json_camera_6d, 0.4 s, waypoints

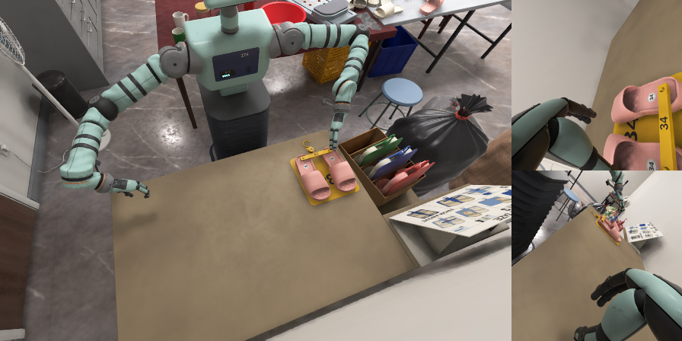R -423 85 861, 2 51 86, 100 -7 3, 40, tips 12 13 104, 17 66 105, 3 66 106. L 323 -121 979, 16 77 62, 39 -63 67, 81, tips 13 12 102, 18 -91 104, 4 -92 104. Base. Camera 1715, 0 -50 -86
{"right": {"position": [-0.423, 0.085, 0.861], "rotation": [-0.077, -0.856, 0.510, 0.997, -0.074, 0.027], "gripper": 0.040, "thumb": [0.012, 0.013, 0.104], "index": [0.017, 0.066, 0.105], "middle": [0.003, 0.066, 0.106]}, "left": {"position": [0.323, -0.121, 0.979], "rotation": [-0.909, -0.133, 0.395, 0.385, -0.630, 0.674], "gripper": 0.081, "thumb": [0.013, 0.012, 0.102], "index": [0.018, -0.091, 0.104], "middle": [0.004, -0.092, 0.104]}, "base": [0.000, 0.000, 0.000]}

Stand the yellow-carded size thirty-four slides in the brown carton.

{"right": {"position": [-0.424, 0.086, 0.861], "rotation": [-0.077, -0.857, 0.510, 0.997, -0.074, 0.026], "gripper": 0.040, "thumb": [0.012, 0.013, 0.104], "index": [0.018, 0.065, 0.105], "middle": [0.003, 0.066, 0.105]}, "left": {"position": [0.270, -0.084, 0.976], "rotation": [-0.641, -0.293, 0.710, 0.744, -0.462, 0.482], "gripper": 0.081, "thumb": [0.013, 0.012, 0.102], "index": [0.018, -0.091, 0.103], "middle": [0.004, -0.091, 0.104]}, "base": [0.000, 0.000, 0.000]}
